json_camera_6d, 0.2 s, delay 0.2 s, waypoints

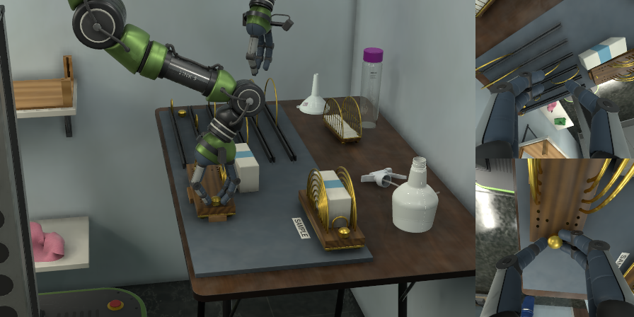R -49 85 1753, -1 90 43, 92 -16 36, 16, tips 0 -19 146, 12 14 147, -12 15 148. L 52 -232 1991, -1 91 42, -38 39 -84, 31, tips 0 25 145, 12 -23 146, -12 -24 146. Base. Camera 888, 1 -90 -43
{"right": {"position": [-0.049, 0.085, 1.753], "rotation": [-0.396, -0.396, 0.828, 0.918, -0.164, 0.361], "gripper": 0.016, "thumb": [0.000, -0.019, 0.146], "index": [0.012, 0.014, 0.147], "middle": [-0.012, 0.015, 0.148]}, "left": {"position": [0.052, -0.232, 1.991], "rotation": [0.924, 0.168, -0.344, -0.383, 0.386, -0.839], "gripper": 0.031, "thumb": [0.000, 0.025, 0.145], "index": [0.012, -0.023, 0.146], "middle": [-0.012, -0.024, 0.146]}, "base": [0.000, 0.000, 0.000]}

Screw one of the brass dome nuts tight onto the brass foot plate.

{"right": {"position": [-0.049, 0.085, 1.754], "rotation": [-0.230, -0.419, 0.878, 0.973, -0.090, 0.212], "gripper": 0.000, "thumb": [0.000, 0.007, 0.134], "index": [0.012, -0.003, 0.139], "middle": [-0.012, -0.005, 0.138]}, "left": {"position": [0.052, -0.232, 1.991], "rotation": [0.923, 0.170, -0.346, -0.385, 0.385, -0.839], "gripper": 0.031, "thumb": [0.000, 0.025, 0.145], "index": [0.012, -0.023, 0.146], "middle": [-0.012, -0.024, 0.146]}, "base": [0.001, 0.000, 0.000]}
